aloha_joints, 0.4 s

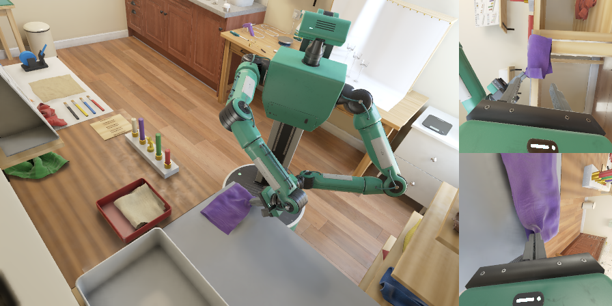R joints 91 -7 -120 64 103 -109 84, 566 -20 829, -24 -66 -71, -19 -68 70, 2. L joints 29 46 -88 121 -72 -43 10, 445 39 784, 77 -64 0, 8 11 -99, 63. Torso joints 576. Base. Camera 1306 21 1727, -72 -17 -67, -35 92 14
[0.512, 0.797, -1.534, 2.106, -1.250, -0.747, 0.173, 0.57, 1.596, -0.120, -2.089, 1.123, 1.803, -1.896, 1.474, 0.02, 0.576, 0.000, 0.000, 0.000]

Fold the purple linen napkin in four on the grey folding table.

[0.552, 0.805, -1.573, 2.125, -1.214, -0.782, -0.112, 0.52, 1.599, -0.123, -2.078, 1.099, 1.820, -1.913, 1.486, 0.00, 0.577, 0.000, 0.000, 0.000]
